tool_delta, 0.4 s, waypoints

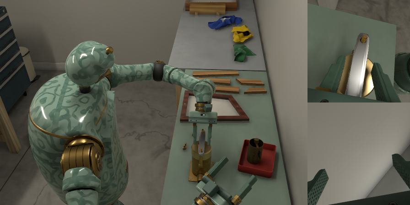R 195 748 673, 73 -42 54, -52 17 83, 106. L 131 922 987, -11 77 -63, -99 0 17, 44. Base. Camera 1104, -4 59 81, 100 7 0

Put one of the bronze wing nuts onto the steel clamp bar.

R500500500 L508500484501495498500 B500500500
